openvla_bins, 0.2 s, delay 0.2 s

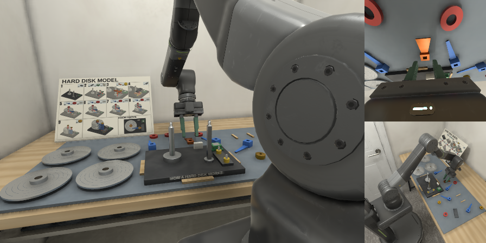R 30 47 694, 8 98 -20, 99 -5 12, 38. Base. Camera 261, -3 -97 -24

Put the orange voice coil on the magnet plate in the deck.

128 137 131 129 129 128 89 128 128 128
